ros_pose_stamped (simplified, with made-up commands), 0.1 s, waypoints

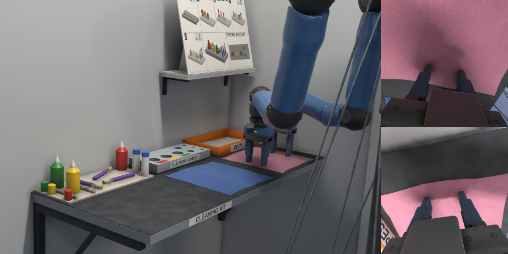R 418 -312 13, 0 0 -100, -100 -4 0, 54. L 411 -132 13, 0 0 -100, -100 -5 0, 49. Base. Camera -567 1476 517, 61 -77 -21, -78 -63 5
right_pose: {position: {x: 0.4184, y: -0.3117, z: 0.0133}, orientation: {x: 0.720, y: -0.693, z: 0.001, w: 0.001}}
right_gripper: {position: 0.0536}
left_pose: {position: {x: 0.4107, y: -0.1321, z: 0.0134}, orientation: {x: 0.724, y: -0.690, z: 0.002, w: 0.001}}
left_gripper: {position: 0.0494}
base: {forward: 0.0000, left: 0.0000, turn_left: 0.000}

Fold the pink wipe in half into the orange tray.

right_pose: {position: {x: 0.4186, y: -0.3118, z: 0.0081}, orientation: {x: 0.724, y: -0.690, z: 0.000, w: -0.001}}
right_gripper: {position: 0.0494}
left_pose: {position: {x: 0.4111, y: -0.1319, z: 0.0095}, orientation: {x: 0.724, y: -0.690, z: 0.003, w: -0.003}}
left_gripper: {position: 0.0484}
base: {forward: 0.0005, left: -0.0004, turn_left: 0.000}
